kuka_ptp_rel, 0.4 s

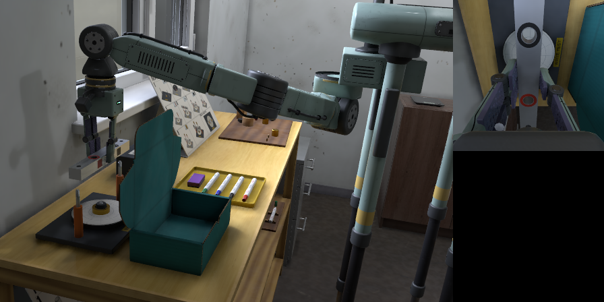R joints -69 104 82 55 -97 -104 102, 717 419 170, -1 0 -100, -100 0 1, 28. Torso joints 617. Base. Camera 228 1300 521, 21 -92 -32, -97 -25 7

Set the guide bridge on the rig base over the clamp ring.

PTP_REL {A1 -0.03, A2 -0.03, A3 -0.01, A4 -0.13, A5 -0.01, A6 0.01, A7 0.15}
GRIP(15.2)
SET_base({forward -0.3, left 10.5, turn_left -0.04})
